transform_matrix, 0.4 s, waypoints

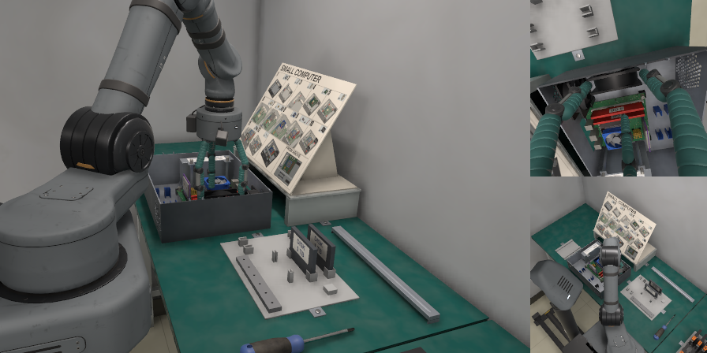R 375 397 88, 0 1 -100, -87 -50 0, 94. Base. Camera 103 -518 491, 37 86 -35, 93 -37 5
matrix: 0.496 -0.868 -0.003 0.375 -0.868 -0.496 0.006 0.397 -0.007 0.000 -1.000 0.088; gripper: 0.094
base: 0.000 0.000 0.000

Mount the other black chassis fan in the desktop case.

matrix: 0.497 -0.868 -0.010 0.338 -0.866 -0.495 -0.070 0.421 0.056 0.044 -0.997 0.080; gripper: 0.091
